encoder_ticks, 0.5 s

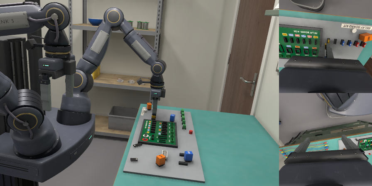R joints -35 -26 -11 115 -23 99 24, 219 -261 283, 0 0 -100, 0 100 0, 110. L joints 6 21 -8 108 -22 49 7, 416 315 65, 0 0 -100, -10 99 0, 4. Torso joints 501. Base. Camera 571 -862 526, -19 93 -30, 97 22 7
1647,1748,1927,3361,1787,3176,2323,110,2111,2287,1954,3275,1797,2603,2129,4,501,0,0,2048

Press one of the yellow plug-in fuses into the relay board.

1647,1748,1928,3362,1787,3176,2323,110,2057,2317,1964,3285,1787,2589,2208,0,501,0,0,2048
